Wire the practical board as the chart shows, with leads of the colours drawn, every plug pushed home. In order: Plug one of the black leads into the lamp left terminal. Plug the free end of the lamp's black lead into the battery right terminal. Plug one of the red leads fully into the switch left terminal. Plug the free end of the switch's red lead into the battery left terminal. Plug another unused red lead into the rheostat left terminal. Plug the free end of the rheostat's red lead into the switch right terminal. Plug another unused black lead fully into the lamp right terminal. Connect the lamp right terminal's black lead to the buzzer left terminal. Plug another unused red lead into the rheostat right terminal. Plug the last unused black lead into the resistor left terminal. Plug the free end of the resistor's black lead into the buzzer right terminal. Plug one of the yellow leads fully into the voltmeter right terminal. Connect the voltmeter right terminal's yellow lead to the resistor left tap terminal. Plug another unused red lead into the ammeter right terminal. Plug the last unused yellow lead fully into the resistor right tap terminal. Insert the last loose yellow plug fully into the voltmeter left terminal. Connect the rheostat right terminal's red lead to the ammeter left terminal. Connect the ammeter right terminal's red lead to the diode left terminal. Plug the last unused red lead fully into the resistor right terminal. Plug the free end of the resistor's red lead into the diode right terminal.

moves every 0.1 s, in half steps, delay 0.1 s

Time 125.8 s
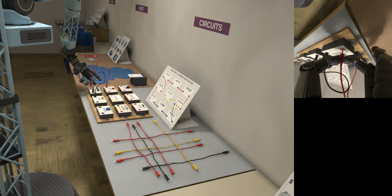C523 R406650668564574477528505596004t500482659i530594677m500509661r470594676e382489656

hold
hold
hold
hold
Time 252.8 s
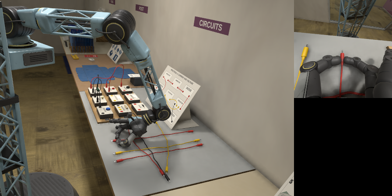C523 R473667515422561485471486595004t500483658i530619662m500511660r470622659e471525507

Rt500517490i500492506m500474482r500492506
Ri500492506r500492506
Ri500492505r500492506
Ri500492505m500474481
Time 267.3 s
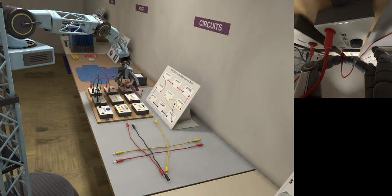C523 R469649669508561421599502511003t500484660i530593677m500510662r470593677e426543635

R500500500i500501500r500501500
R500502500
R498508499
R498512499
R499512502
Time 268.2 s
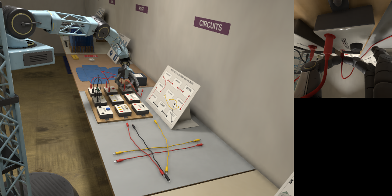C523 R469651670508561421599502511004t500484660i530594676m500510662r470594676e425547636

Rt500517489m500474482
Rt500519487m500472479
Rm500472480
hold
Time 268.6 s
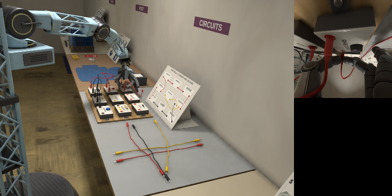C523 R469652669508561421599502512003t500484660i530595676m500510662r470594676e425547636

hold
R500504500
R500506500
R500510500
R498516499
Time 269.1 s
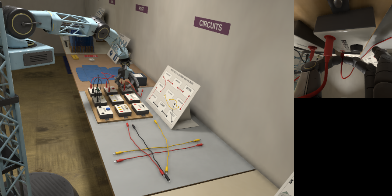C523 R469652670508561421599502511003t500484660i530595676m500510662r470594676e425548636

R500518497
R500520497
R500520497
R500516497
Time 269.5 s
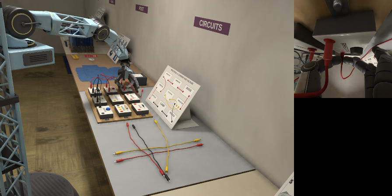C523 R469654670508561421599502511004t500484660i530595676m500510661r470594676e424549636

hold
hold
hold
hold
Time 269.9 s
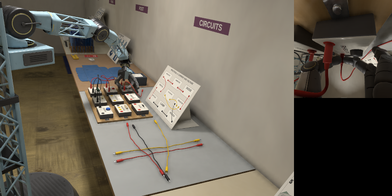C523 R469654670508561421599502512004t500484660i530595676m500510661r470594676e424550636

hold
hold
Rt500518488m500473481r500501500
R500506497t500506499i500509496m500489497r500509496
Rt500476514i500517491m500521512r500517491
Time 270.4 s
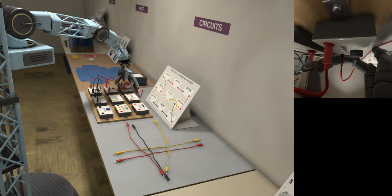C523 R469654670508561421599502512003t500484660i530595676m500510661r470596676e424550636

Rt500459517i500522487m500542515r500522486
Rt500454513i500516489m500555514r500519487
Rt500456505i500514489m500543507r500514490
Rt500469498m500540503r500508493
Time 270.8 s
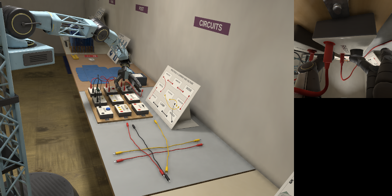C523 R469654670508561421599502512073t500448676i530617663m500544677r470619662e424550636

Rt500476497i500506495
Rt500480496m500503499
Rt500481496m500492501
Rt500480496m500490501
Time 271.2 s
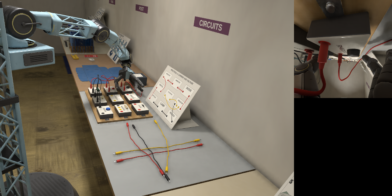C523 R471654669507561421599503511103t500444675i530624657m500570677r470624657e425551635

R487506500t500479497
R488506498t500478497m500496500
Rt500477498
Rt500476498
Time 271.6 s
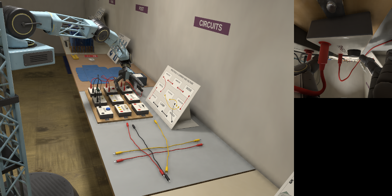C523 R471655669508561421599502512094t500444673i530625657m500561678r470624657e425550635

Rt500476499
Rt500475499
Rt500474499
Rt500473498
R486506499t500473498
R484506500t500472497
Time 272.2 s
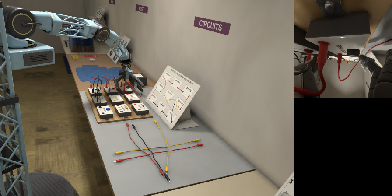C523 R471654669508561421599502511095t500443675i530625657m500561678r470624657e425550635

R485500503t500471497
R482492509
R480480518t500470496
R485470524t500483498
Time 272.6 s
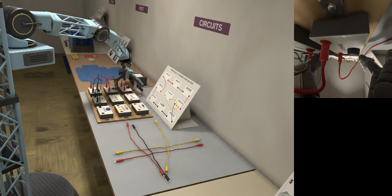C523 R468653671508561421599502512117t500421674i530625657m500561678r470624657e423550636

R496460530503502500500t500511502
R497460529506502502500t500519503
R490458525515502504500t500518502
R482460516521502507500t500510501
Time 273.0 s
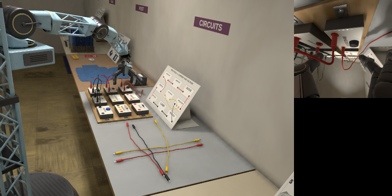C523 R467644677507565424599503511105t500432675i530625657m500561678r470624657e424543637

R478464505526502509500
R473470498531504510500e546376457
R471470494537506512500e551374444
R468468492541506513500e558376423
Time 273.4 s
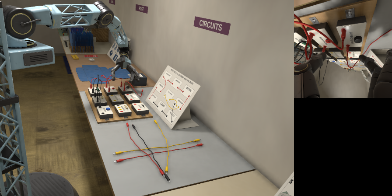C523 R462638678501579439599507511101t500437676i530625657m500561678r470624657e433518629

R468468489544506513500
R468468489545506514500
R465468489544506516500
R468468489544506516500
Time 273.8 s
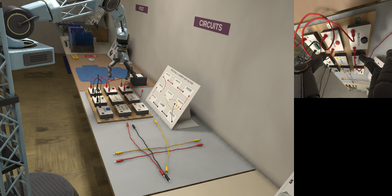C523 R454632677492594466599512511101t500437676i530625657m500561678r470624657e444497610

R469462490540506515500
R471454491534506512500
R472440493524504509500e513440431
R477428494515502507500e499440448
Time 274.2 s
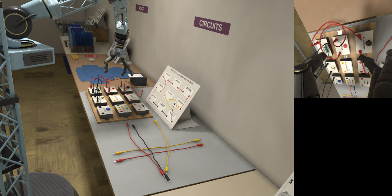C523 R448623675485598489598516512101t500437676i530625657m500561678r470624657e449483593

R480418496
R481412498503502503500
R481414498
R484424497
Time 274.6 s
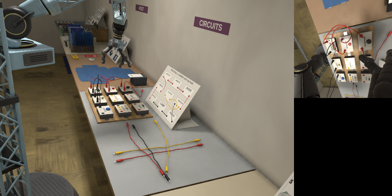C523 R443605675484598494598517512101t500437676i530625657m500561678r470624657e446470585

R488444498e485466487
R493462499
R494480501
hold
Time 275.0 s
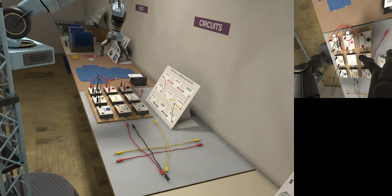C523 R441596674483598493598517511101t500437676i530625657m500561678r470624657e444465583

hold
hold
R505502488501496496500t500497500m500499500
R510504475500490490500t500501500m500496500
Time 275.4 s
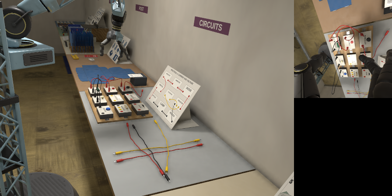C523 R442596674484599493598516513101t500436676i530625657m500561678r470624657e443464583

R520510454501484480500t500504500m500492500
R527516436503478471500t500509500m500490500
R534520414505472465500t500511500m500489499e456436474
R543522398508470465500t500510500m500489494e453432466
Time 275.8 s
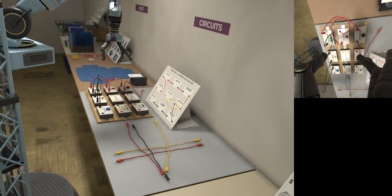C523 R447599661504600494596498528085t500442676i530625657m500550678r470624657e438455578

R550526389513470472500t500507500m500488489e461436453
R553526386518470478500t500506499m500489485e472446440
R553528383524474486500t500508494m500490488e485458428
R549526387528480494500t500510489m500490493e493470424
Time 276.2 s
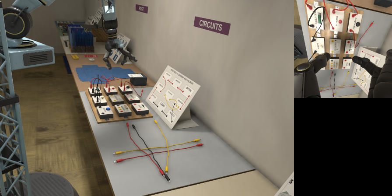C523 R459605638520597509586478546061t500451675i530625657m500535663r470624657e432443566

R540520408524488502500t500511485m500491497e502482434
R532516433522494505500t500511487m500494499e508494447
R528514448519496505500t500509492m500496500
R526514449516496506500t500507496m500498500
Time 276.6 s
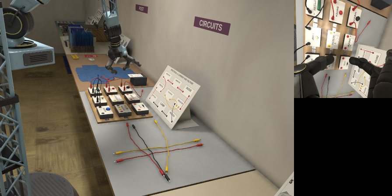C523 R465609622517595526583472548038t500466659i530625657m500526660r470624657e433441554

R525512448518496507500t500505499e530516429
R524512449519496508500t500505500
R525512448519498508500t500495504i500499501m500496499r500500501e533526410
R525512451519498508500t500502501i500501500m500499500e527524424
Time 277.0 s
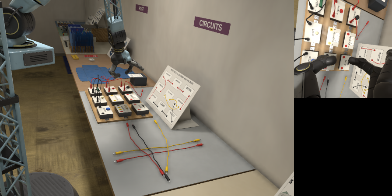C523 R470611611511592539583470547032t500470658i530625657m500525660r470625656e438445539

R526512449519496508500m500501500r500500501e522522443
R535514438524494512500
R540516424528492516500i500499501m500501500
R545516410532488518500r500501499
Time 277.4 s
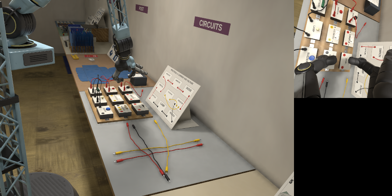C523 R477614599502584554583469546031t500471658i530624657m500525660r470623658e443450528

R550514401533482520500r500502498
R553514398530478520500t500501500
R552512400525472520500
R551512404520466519500
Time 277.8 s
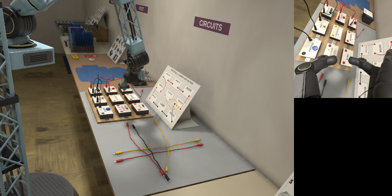C523 R486616578482571568580470552030t500472658i530624657m500525660r470623659e452463516

R550516411513460519500
R546522419507458516500e550588508
R541530428500460516500e549590522
R538538438493460515500r500503497e547594528
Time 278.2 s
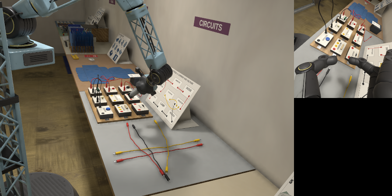C523 R495620559454563563565475572030t500472658i530624657m500525660r470623659e462481516

R532554449491464514500e544600528
R526570462494470511500
R518586476494480508500
R510596488496488505500
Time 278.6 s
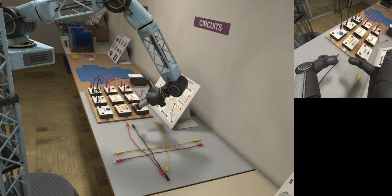C523 R500633549437561549550484585030t500472658i530624657m500525660r470622659e470503520

R504602498
R500598503498498499500
R500582503
R500564503
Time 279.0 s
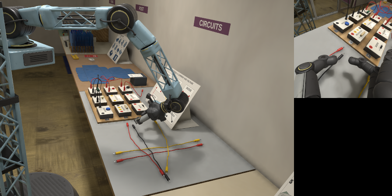C523 R500653548435560546548486587030t500472658i530624657m500525660r470622659e473521521

R500542503
R500524503
hold
hold
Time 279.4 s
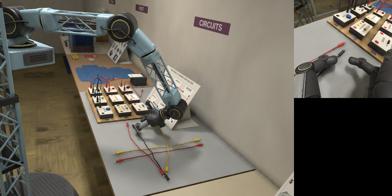C523 R500659549435561546548486586030t500472658i530624657m500525660r470622659e474527521

R500500500
hold
R497502500
R492504504
R486508507
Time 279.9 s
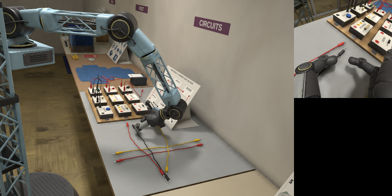C523 R500660549435561546548485586030t500472658i530624657m500525660r470622659e474527521

R476516514500498500500
R470524517500496500500
R472530515
R481528510
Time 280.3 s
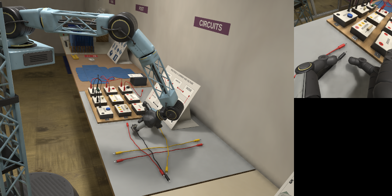C523 R495664552435561545547485587030t500472658i530624657m500525660r470622659e474528522

R491522505
R497512503
R499510502r500502498
Rr500503497
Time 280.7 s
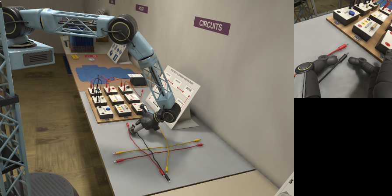C523 R493667552435561545547486587029t500473657i530624657m500525660r470623659e474529522

hold
Rt500499501
Rr500503496
R499508507
R498508512r500504496e501506511
Rt500499502r500504495
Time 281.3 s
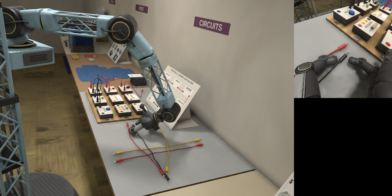C523 R493667553435561545547486587030t500472657i530624657m500525660r470622659e474529523

Rr500505495
Rr500505494
Rr500505494
Rt500501501m500498500r500503496
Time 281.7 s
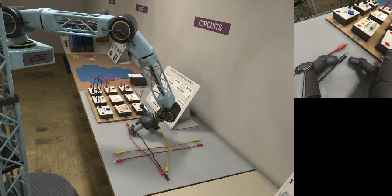C523 R493667553435561545547486587030t500472657i530624657m500525660r470623658e474529524

Rt500504501m500495500r500502498
hold
Rt500504501m500495500r500502498
Rt500503500m500495500
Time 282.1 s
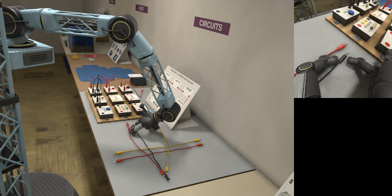C523 R493667553435561545547486587022t500475657i530624657m500521660r470623659e474529524

Rt500503500m500495500
Rt500503500m500495500
Rt500504501m500495500
Rt500504501m500495500
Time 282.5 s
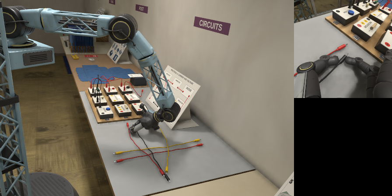C523 R493667553435561545547486587015t500477657i530624657m500515660r470623659e474529524

Rt500501501m500499500
Rt500502499i500499501m500496498r500501499
Ri500498502r500499501
Rt500503499i500497503m500495498
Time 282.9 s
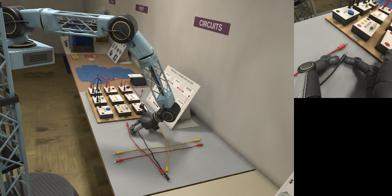C523 R493667554435561545547486587010t500479657i530624658m500512659r470623659e474529524

Rr500498501
Rt500503500i500498502r500498502
hold
R497508503t500504499
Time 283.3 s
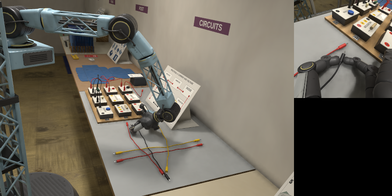C523 R493667554435561545547485587007t500480657i530621660m500510659r470622660e474529524

Rm500497499
hold
Rt500503500
hold
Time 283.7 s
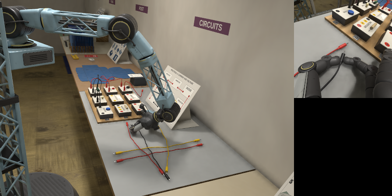C523 R493667554435561545547485587006t500481657i530620661m500510659r470622659e474529524

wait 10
Rm500497499r500501499
Rt500501500m500499500r500499501
Rt500499500m500501500r500500501
Rr500500501
Rm500501500
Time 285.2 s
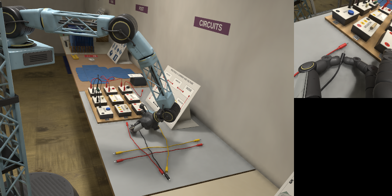C523 R493667554435561545547485587007t500481656i530620661m500511659r470622659e474529524

Rt500498500m500501500
Rt500496501m500503500
Rt500492501i500501499m500508500r500500501
Rt500488502i500503498m500511500r500501499
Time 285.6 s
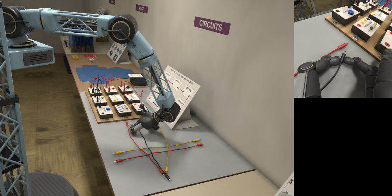C523 R493667554435561545547485587010t500480656i530620661m500513659r470623659e474529524

Rt500487503i500504497r500502498
Rt500488503i500504496r500502498
Rt500490504
Rt500491504i500502498r500503497
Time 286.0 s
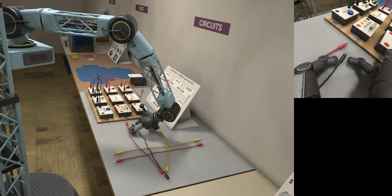C523 R493667554435561545547485587027t500473655i530622659m500523660r470623659e474529524

Ri500505496
Rt500492505
Ri500503497r500503496
Rt500493505r500504496
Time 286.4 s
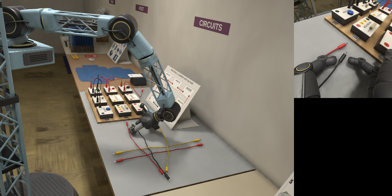C523 R494667554435561545547486587029t500471656i530625657m500523660r470623659e474529525

Rt500497504r500503496
Rt500504502m500496501r500502498
Rt500505501
Rm500495500
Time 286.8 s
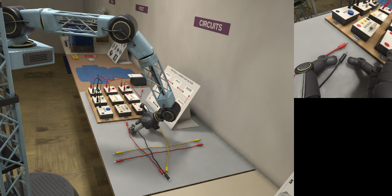C523 R493667554435561544546486588024t500474657i530625657m500521660r470623659e474529524

Rt500504501m500495500
Rm500495500
Rt500504501m500495500
Rt500504501m500495500
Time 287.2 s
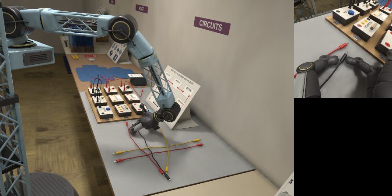C523 R493667553435561544546486587016t500476657i530625657m500515660r470623658e474529524

Rt500504501m500495500
Rt500504500m500495500
Rt500504500m500495500
Rt500499500m500499499
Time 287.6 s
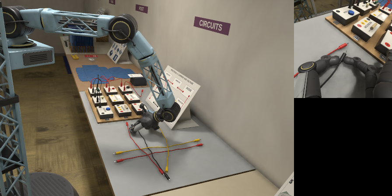C523 R493667554435561545547486587008t500480657i530625657m500510661r470623658e474529524

Rt500502499i500498502m500495497r500500499
Ri500495504r500499501
Rt500504499i500494505m500495497r500499501
Ri500495504r500498501
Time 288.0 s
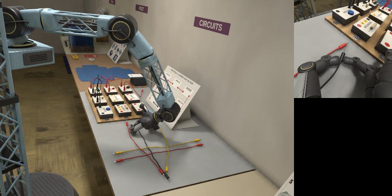C523 R493667554435561545547485587006t500480657i530621660m500509660r470623659e474529524

Ri500497503
Rm500495498r500498502
Rt500504499i500497502m500494497r500498502
Rt500505499i500500499m500493497r500498502
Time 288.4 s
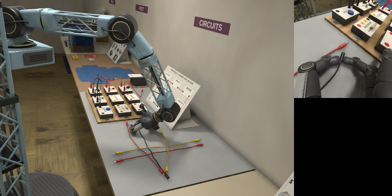C523 R493667554435561545547485587006t500480657i530617663m500509660r470622660e474529524

Ri500500499r500497503
Rt500506498i500497502m500492496r500496503
Rm500491495
Rt500507498i500496503m500490495r500495504
